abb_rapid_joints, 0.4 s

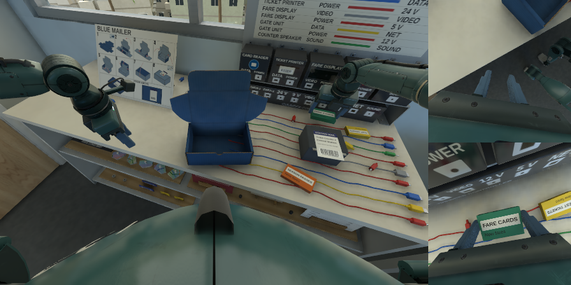R joints 90 40 -115 46 100 -58 29, 639 -443 811, 25 -11 -96, -38 -93 1, 87. L joints 114 61 -122 116 94 -65 -9, 432 249 891, 13 -13 -98, -87 -49 -5, 36. Torso joints 334. Base. Head 0 50. Camera 106 0 1258, 64 0 -77, 0 -100 0
T_ROB_R: MoveAbsJ [89.7,40.1,-115.3,45.8,99.8,-57.8,28.5], vmax, fine, tool0;
T_ROB_R: g_MoveTo 87.2;
T_ROB_L: MoveAbsJ [114.0,60.5,-121.6,115.9,94.5,-65.2,-8.7], vmax, fine, tool0;
T_ROB_L: g_MoveTo 35.9;
Set_torso [334.0];
Set_base [0.0,0.0,0.0];
Set_head [0.0,49.9];

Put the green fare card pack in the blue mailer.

T_ROB_R: MoveAbsJ [91.5,41.0,-114.8,47.2,99.2,-59.5,28.4], vmax, fine, tool0;
T_ROB_R: g_MoveTo 77.3;
